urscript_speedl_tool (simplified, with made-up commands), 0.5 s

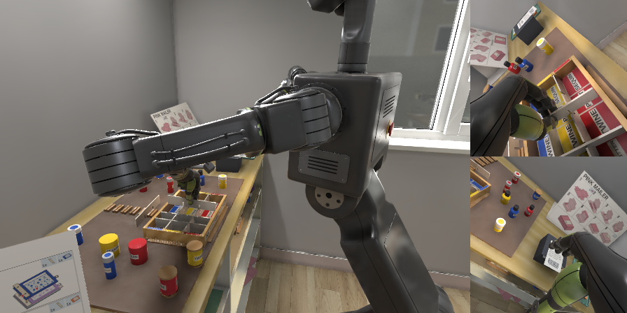R 141 251 1126, 1 100 0, -97 1 23, 96, tips 15 -12 123, 21 106 124, 4 106 125, -13 107 122, -28 104 102. L -141 431 799, -5 100 5, -22 4 -97, 0, tips 15 -41 124, 24 -54 125, 6 -54 125, -10 -43 56, -22 -42 50. Base. Camera 1301, 0 33 94, 100 0 0

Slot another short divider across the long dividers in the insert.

right: speedl(in_tool([0.000, 0.000, 0.000, 0.00, 0.00, 0.00]), a=5)
right: rq_move(0)
right: set_thumb([0.000, 0.000, 0.000])
right: set_index([0.000, 0.000, 0.000])
right: set_middle([0.000, 0.000, 0.000])
right: set_ring([0.000, 0.000, 0.000])
right: set_little([0.000, 0.000, 0.000])
left: speedl(in_tool([0.000, 0.000, 0.024, 0.00, 0.08, 0.00]), a=5)
left: rq_move(255)
left: set_thumb([0.000, 0.000, 0.000])
left: set_index([0.000, 0.000, 0.000])
left: set_middle([0.000, 0.000, 0.000])
left: set_ring([0.000, 0.000, 0.000])
left: set_little([0.000, 0.000, 0.000])
set_base([0.000, 0.000, 0.000])
